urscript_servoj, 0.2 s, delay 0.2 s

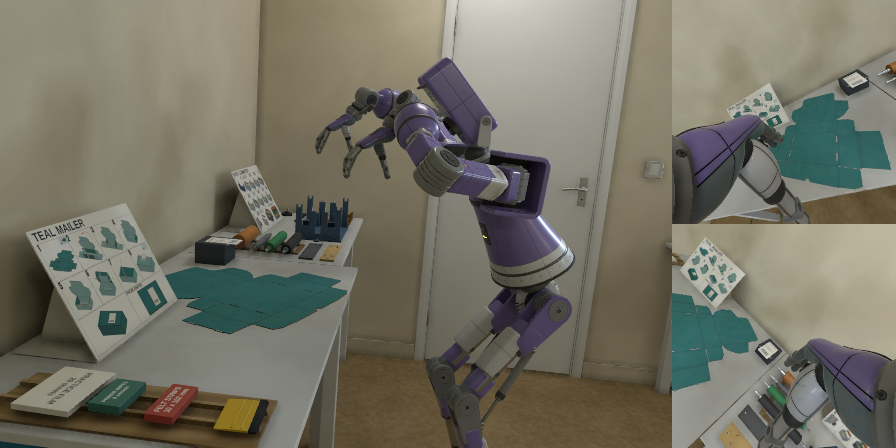R joints 27 118 23 103 108 -67 24, 476 -364 1188, 0 0 -100, 100 0 0, 96, tips 15 -12 123, 21 106 124, 4 106 125, -13 107 122. L joints 124 36 -54 121 74 -115 73, 453 98 1157, 0 0 -100, -100 0 0, 96, tips 15 12 123, 21 -106 124, 4 -106 125, -13 -107 122. Torso joints 395. Base. Camera 793 1684 1314, -16 -97 -19, -99 15 6
servoj([0.4705, 2.0583, 0.3973, 1.8014, 1.8830, -1.1693, 0.4230]) # right
rq_move(0) # right
set_thumb([0.015, -0.012, 0.123]) # right
set_index([0.021, 0.106, 0.124]) # right
set_middle([0.004, 0.106, 0.125]) # right
set_ring([-0.013, 0.107, 0.122]) # right
servoj([2.1585, 0.6319, -0.9437, 2.1080, 1.2935, -2.0109, 1.2708]) # left
rq_move(0) # left
set_thumb([0.015, 0.012, 0.123]) # left
set_index([0.021, -0.106, 0.124]) # left
set_middle([0.004, -0.106, 0.125]) # left
set_ring([-0.013, -0.107, 0.122]) # left
set_torso([0.395])
set_base([0.000, 0.000, 0.0000])

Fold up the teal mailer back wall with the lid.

servoj([0.4657, 2.0619, 0.3991, 1.7988, 1.8844, -1.1672, 0.4226]) # right
servoj([2.1575, 0.6328, -0.9438, 2.1056, 1.2921, -2.0088, 1.2679]) # left
set_base([0.014, 0.047, -0.0745])
